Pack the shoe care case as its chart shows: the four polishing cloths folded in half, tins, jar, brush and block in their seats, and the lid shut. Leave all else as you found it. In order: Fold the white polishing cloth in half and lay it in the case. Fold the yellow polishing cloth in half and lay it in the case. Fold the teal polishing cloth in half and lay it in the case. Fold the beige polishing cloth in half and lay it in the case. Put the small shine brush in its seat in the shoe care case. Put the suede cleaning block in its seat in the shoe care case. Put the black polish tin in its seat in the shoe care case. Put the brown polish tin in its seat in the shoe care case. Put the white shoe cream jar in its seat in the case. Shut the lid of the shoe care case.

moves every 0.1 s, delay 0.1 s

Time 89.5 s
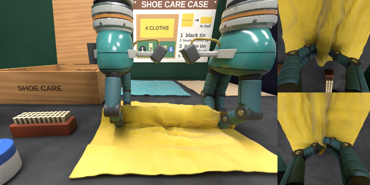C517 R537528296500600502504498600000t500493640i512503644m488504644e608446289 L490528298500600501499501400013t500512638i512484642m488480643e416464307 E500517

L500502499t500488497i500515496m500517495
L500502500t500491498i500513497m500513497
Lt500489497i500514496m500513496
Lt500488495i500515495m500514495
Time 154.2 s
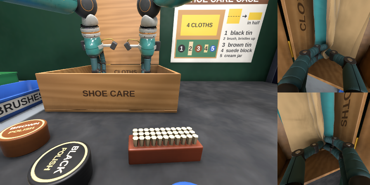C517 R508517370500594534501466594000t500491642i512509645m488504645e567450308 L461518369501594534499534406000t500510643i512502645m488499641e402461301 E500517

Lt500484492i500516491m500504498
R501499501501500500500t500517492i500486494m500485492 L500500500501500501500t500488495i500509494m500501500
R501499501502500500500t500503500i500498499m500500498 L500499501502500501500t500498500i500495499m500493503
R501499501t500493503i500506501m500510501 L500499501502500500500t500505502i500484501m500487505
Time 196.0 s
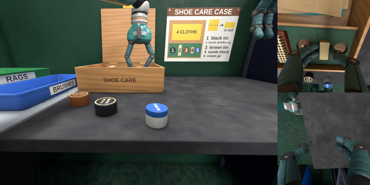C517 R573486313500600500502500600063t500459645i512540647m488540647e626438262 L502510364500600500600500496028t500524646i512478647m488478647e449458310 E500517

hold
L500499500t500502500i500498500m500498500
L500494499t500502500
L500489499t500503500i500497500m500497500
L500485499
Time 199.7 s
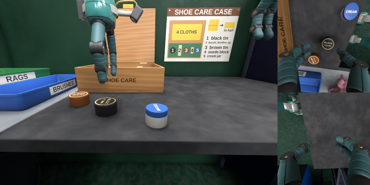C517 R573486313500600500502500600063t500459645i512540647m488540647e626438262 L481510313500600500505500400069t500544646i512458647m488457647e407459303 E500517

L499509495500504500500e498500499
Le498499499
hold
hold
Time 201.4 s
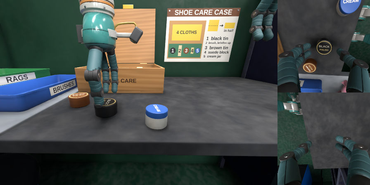C517 R573486313500600500502500600063t500459645i512540647m488540647e626438262 L481520310500600500498500400069t500544646i512458647m488458647e406464303 E500517

L500505501
L500505500
L500506500t500496500i500503500m500503500
L500506500t500499500i500501500m500501500
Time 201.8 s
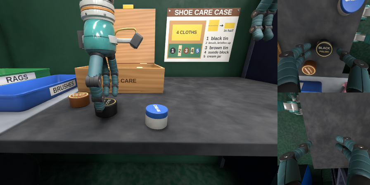C517 R573486313500600500502500600063t500459645i512540647m488540647e626438262 L481522310500600500498500400068t500543646i512458647m488458647e406465303 E500517

L500506500
L500505500i500499500
L500505500
L500504500
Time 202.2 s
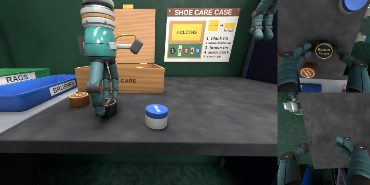C517 R573486313500600500502500600063t500459645i512540647m488540647e626438262 L481525310500600499498499400065t500542646i512460647m488459647e406467303 E500517

hold
hold
hold
Lt500495500i500505500m500505500
hold
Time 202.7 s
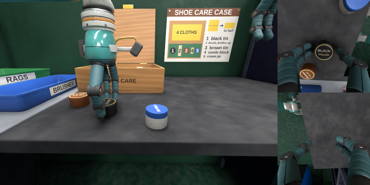C517 R573486313500600500502500600063t500459645i512540647m488540647e626438262 L481526310500600500498500400065t500542646i512459647m488459647e406467303 E500517

Lt500495500i500505500m500505500
Lt500495500i500505500m500505500
Lt500495500i500505500m500505500
Lt500495500i500505500m500505500
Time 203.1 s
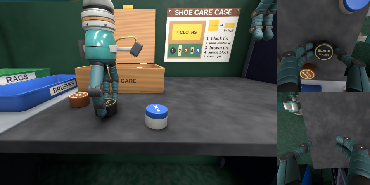C517 R573486313500600500502500600063t500459645i512540647m488540647e626438262 L481526310500600500498500400053t500536646i512465647m488465647e406467303 E500517

Lt500495500i500506500m500506500
Lt500498500i500506500m500506500
Li500501500m500501500
Lt500495499i500502499m500503499
Lt500491498i500504499m500505499
Lt500489497i500507498m500507498
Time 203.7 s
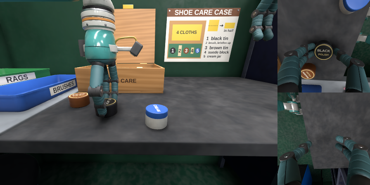C517 R573486313500600500502500600063t500459645i512540647m488540647e626438262 L481526310500600500498500400047t500533646i512469647m488468647e406467303 E500517

Lm500508498
Lt500490498i500507498
hold
hold
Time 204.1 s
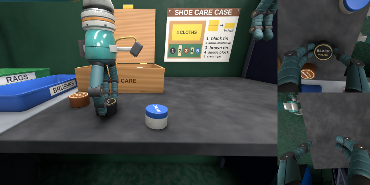C517 R573486313500600500502500600063t500459645i512540647m488540647e626438262 L481526310500600500498500400045t500531645i512470647m488469647e406467303 E500517

L500493500
L500485500
L499478501
L499474503501501500500
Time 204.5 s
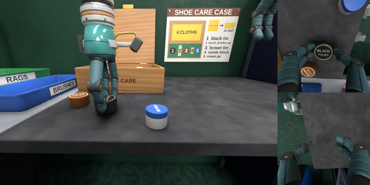C517 R573486313500600500502500600063t500459645i512540647m488540647e626438262 L481522310500600500498500400045t500532645i512470646m488469647e406466303 E500517

L497472506
L495472509500500500500
L492472515
L489473520
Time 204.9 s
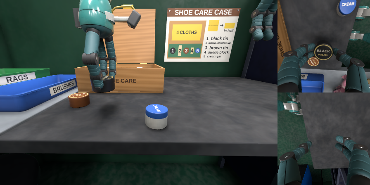C517 R573486313500600500502500600063t500459645i512540647m488540647e626438262 L480510313500600500498500400045t500532645i512470646m488469647e405460302 E500517

L487476524
L486481526
L486488527
L486494527
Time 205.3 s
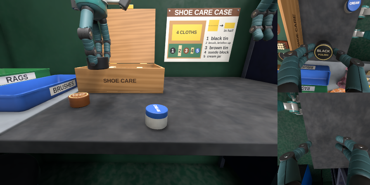C517 R573486313500600500502500600063t500459645i512540647m488540647e626438262 L475500323500600500498500400045t500532645i512470646m488469647e404455301 E500517

L486498528e498498499
L486499529e500498501
L486499530e502500502
L486500531e504501503
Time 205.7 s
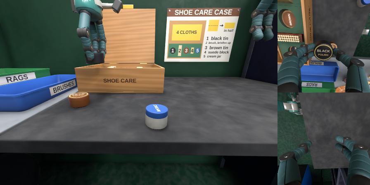C517 R573486313500600500502500600063t500459645i512540647m488540647e626438262 L469498336500600500498500400045t500532645i512470646m488469647e403454301 E500517

L486499532e506500503
L487499531
L488499530
L490501529
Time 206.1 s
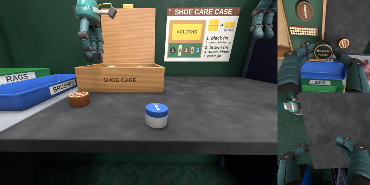C517 R573486313500600500502500600063t500459645i512540647m488540647e626438262 L463497350500600500498500400045t500532645i512470646m488469647e406454302 E500517

L492505527
L494510524
L495511518
L497510512
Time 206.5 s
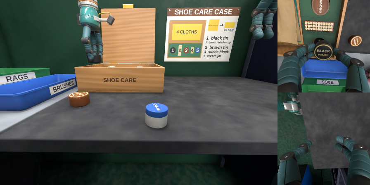C517 R573486313500600500502500600063t500459645i512540647m488540647e626438262 L459500362500600500498500400045t500532645i512470646m488469647e412456305 E500517

L499506507
hold
hold
hold
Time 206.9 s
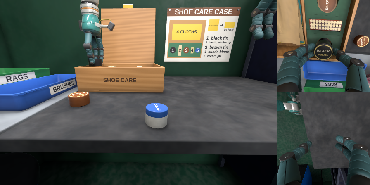C517 R573486313500600500502500600063t500459645i512540647m488540647e626438262 L459502365500600500498500400045t500532645i512470646m488469647e414457306 E500517

L500501500
L500502500
L500504499
L500505499
L500506499
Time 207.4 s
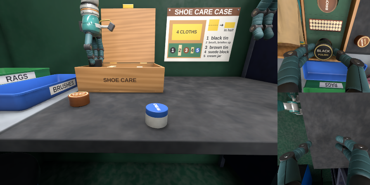C517 R573486313500600500502500600063t500459645i512540647m488540647e626438262 L459503365500600501498501400045t500532645i512470646m488469647e413457306 E500517

L500506499
L500505500
L500503500
L500501500
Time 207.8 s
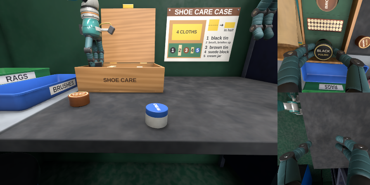C517 R573486313500600500502500600063t500459645i512540647m488540647e626438262 L459506365500600500498500400045t500532645i512470646m488469647e413459306 E500517

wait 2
L500500500
L500501500499499500500
L500502500
L500503500
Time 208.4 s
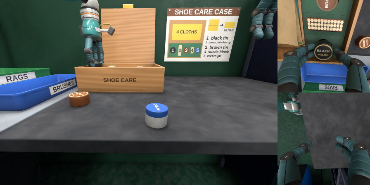C517 R573486313500600500502500600063t500459645i512540647m488540647e626438262 L459506365500600500498500400045t500532645i512470646m488469647e413459306 E500517

L500503500
L500503500
L500503500
L500504500
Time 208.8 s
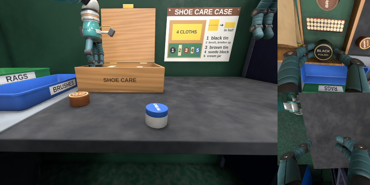C517 R573486313500600500502500600063t500459645i512540647m488540647e626438262 L459508365500600500499500400045t500532645i512470646m488469647e413459306 E500517

L500504500
L500503500
L500503500
hold
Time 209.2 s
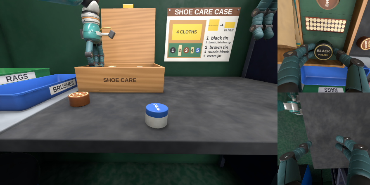C517 R573486313500600500502500600063t500459645i512540647m488540647e626438262 L459509365500600500499500400045t500532645i512470646m488469647e413460306 E500517

L500501500
hold
hold
L500500500
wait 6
L500500500500500501500
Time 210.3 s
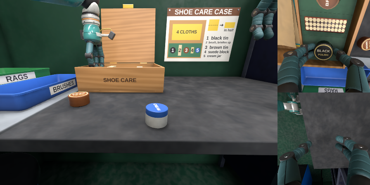C517 R573486313500600500502500600063t500459645i512540647m488540647e626438262 L459510365500600500499500400045t500532645i512470646m488469647e413461306 E500517

hold
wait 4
L500499500
hold
hold
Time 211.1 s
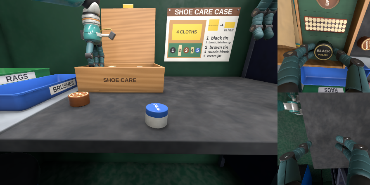C517 R573486313500600500502500600063t500459645i512540647m488540647e626438262 L459510365499600500499500400045t500532645i512470646m488469647e413460306 E500517

L500500500500501500500t500495499i500503500m500504499
Lt500499500i500501500m500501500
Lt500502500i500499500m500499500
Li500498500m500498500
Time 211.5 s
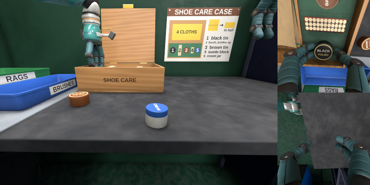C517 R573486313500600500502500600063t500459645i512540647m488540647e626438262 L459510365499600500498500400046t500532646i512470647m488468647e413460306 E500517

Li500499500m500499500
L500499500t500502500i500498500m500498500
Lt500503500i500496500m500497500
hold
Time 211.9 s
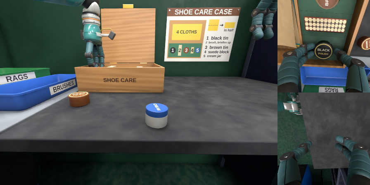C517 R573486313500600500502500600063t500459645i512540647m488540647e626438262 L459510365499600500498500400049t500534646i512468647m488467647e413460306 E500517

hold
hold
L500497500t500501500i500499500m500499500
L500491500i500499500
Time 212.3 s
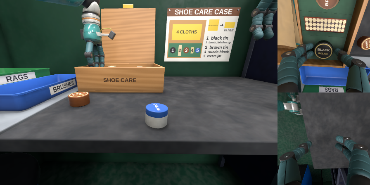C517 R573486313500600500502500600063t500459645i512540647m488540647e626438262 L459510365499600500498500400054t500536646i512465647m488465647e413460306 E500517

L500486500t500501500i500498500m500499500
L500483500t500501500
L500483500i500499500
L500486500
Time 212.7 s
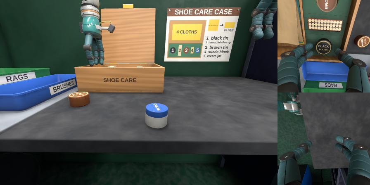C517 R573486313500600500502500600063t500459645i512540647m488540647e626438262 L459503365499600500498500400056t500537645i512463647m488464647e414458306 E500517

L501491500
hold
hold
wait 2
L500499494t500501500i500499500m500499500
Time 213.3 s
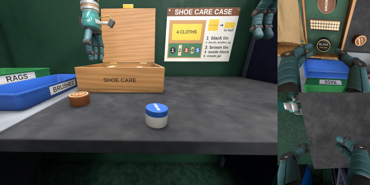C517 R573486313500600500502500600063t500459645i512540647m488540647e626438262 L459500365499600500498500400057t500538645i512463647m488464647e415456306 E500517

L500498487m500498500
L500497481
L500496477t500502500i500498500m500498500
L500497474500499499500
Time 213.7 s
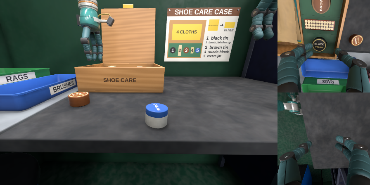C517 R573486313500600500502500600063t500459645i512540647m488540647e626438262 L459499360499600500498500400058t500538645i512463646m488463647e411456304 E500517

L501498472t500502500i500498500m500498500
L501500471
L501501471t500502500i500498500m500498500
L501503469500500500500e483498490
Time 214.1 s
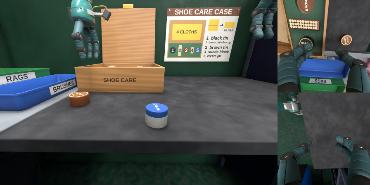C517 R573486313500600500502500600063t500459645i512540647m488540647e626438262 L459498348500600500499500400062t500540645i512461646m488461647e402456300 E500517

L501505469t500502500i500498500m500498500e485497489
L501508470
L501510472t500502500i500498500m500498500
L501511477
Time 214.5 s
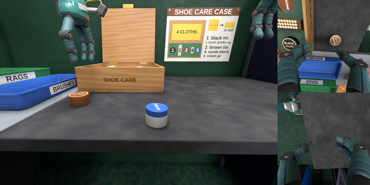C517 R573486313500600500502500600063t500459645i512540647m488540647e626438262 L459501334500600501499501400065t500542645i512459646m488459647e395455296 E500517

L501515482i500498500m500498500
L501519486t500501500
L500522489
L500521494
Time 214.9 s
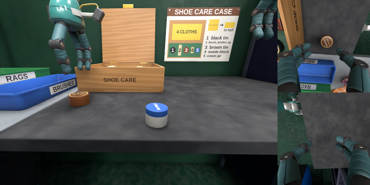C517 R573486313500600500502500600063t500459645i512540647m488540647e626438262 L459507325500600500499500400068t500543645i512458646m488458647e391457294 E500517

L500516497
L500509498
hold
hold
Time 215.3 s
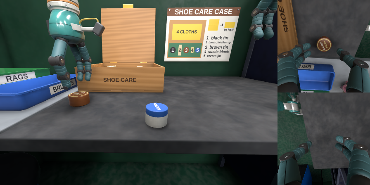C517 R573486313500600500502500600063t500459645i512540647m488540647e626438262 L459514323500600500499500400069t500544645i512457646m488457647e390461293 E500517

hold
L500501500
L501502500
L501504500500501500500
L501505500
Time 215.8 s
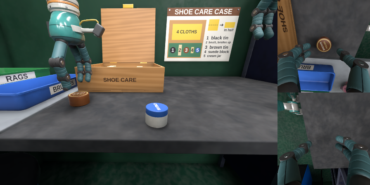C517 R573486313500600500502500600063t500459645i512540647m488540647e626438262 L459515323500600500499500400069t500544645i512457646m488457647e390461293 E500517

L501506500
L501506500
L501506501
L500505501
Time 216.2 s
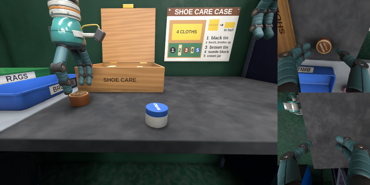C517 R573486313500600500502500600063t500459645i512540647m488540647e626438262 L460517323500600500498500400069t500544645i512457646m488457647e390462293 E500517

L500506500t500499500i500501500m500501500
L500506499
L500506499
L500505500
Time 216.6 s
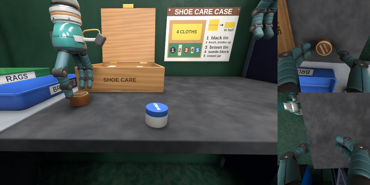C517 R573486313500600500502500600063t500459645i512540647m488540647e626438262 L460520323500600500498500400068t500543645i512458646m488458647e390463294 E500517

L500505500m500501500
L500506501
L500506500
L500505500
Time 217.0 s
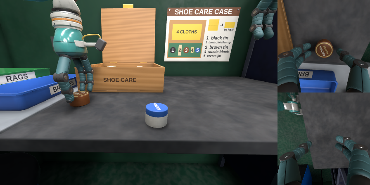C517 R573486313500600500502500600063t500459645i512540647m488540647e626438262 L460523323500600500498500400067t500543645i512458646m488458647e390465294 E500517

L500505500
L500505500
L500503500
hold
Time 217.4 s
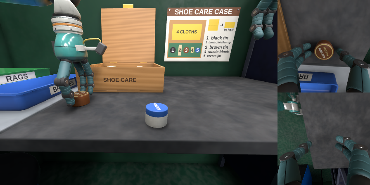C517 R573486313500600500502500600063t500459645i512540647m488540647e626438262 L460525323500600500498500400067t500543645i512458646m488458647e390466294 E500517

hold
Lt500495500i500505500m500505500
hold
Lt500495500i500505500m500505500
Lt500495500i500505500m500505500
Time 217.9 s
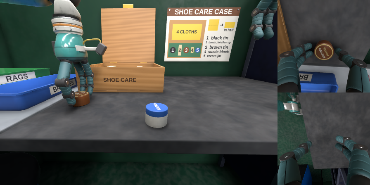C517 R573486313500600500502500600063t500459645i512540647m488540647e626438262 L460525323500600500498500400060t500539645i512462646m488462647e390466294 E500517

Lt500495500i500505500m500505500
Lt500495500i500505500m500505500
Lt500495500i500505500m500505500
Lt500495500i500505500m500505500
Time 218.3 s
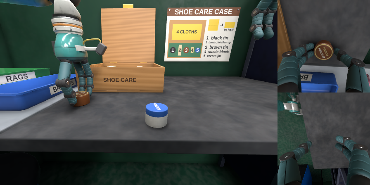C517 R573486313500600500502500600063t500459645i512540647m488540647e626438262 L460525323500600500498500400049t500534646i512467647m488467647e390466294 E500517

Lt500500499i500505500m500501500
Lt500499500i500501500m500501500
Lt500495499i500502499m500504499
Lt500490498i500504499m500506499
Lt500489498i500506499m500507499
hold
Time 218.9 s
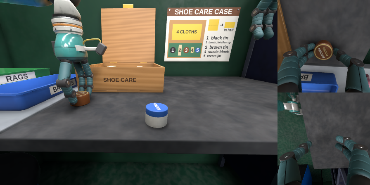C517 R573486313500600500502500600063t500459645i512540647m488540647e626438262 L460525323500600500498500400045t500532645i512470646m488469647e390466294 E500517

Li500507499m500508498
hold
hold
L500493500
L500484500
